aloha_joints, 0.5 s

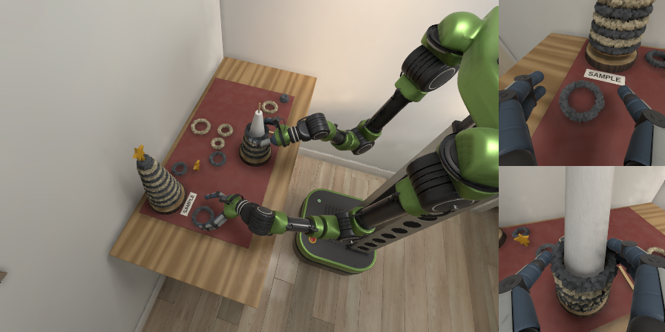R joints -37 9 125 -12 -67 112, 585 7 1001, 86 -28 -43, -27 -96 9, 84, tips 0 -51 145, 12 43 147, -12 57 146. L joints 19 8 107 46 -66 57, 683 353 897, 85 28 -44, 26 -96 -10, 104, tips 0 61 146, 12 -60 147, -12 -60 147. Torso joints 520. Base. Camera 461 610 1771, 12 -49 -86, -96 -29 3
[0.338, 0.137, 1.865, 0.803, -1.145, 1.001, 0.82, 0.000, 0.061, 0.146, 0.012, -0.060, 0.147, -0.012, -0.060, 0.147, -0.651, 0.149, 2.181, -0.204, -1.173, 1.957, 0.67, 0.000, -0.051, 0.145, 0.012, 0.043, 0.147, -0.012, 0.057, 0.146, 0.520, 0.000, 0.000, 0.000]

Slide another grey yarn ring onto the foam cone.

[0.338, 0.137, 1.865, 0.803, -1.145, 1.001, 0.83, 0.000, 0.062, 0.146, 0.012, -0.060, 0.147, -0.012, -0.060, 0.147, -0.649, 0.126, 2.164, -0.204, -1.134, 1.963, 0.73, 0.000, -0.056, 0.145, 0.012, 0.048, 0.147, -0.012, 0.062, 0.146, 0.520, 0.000, 0.000, 0.000]
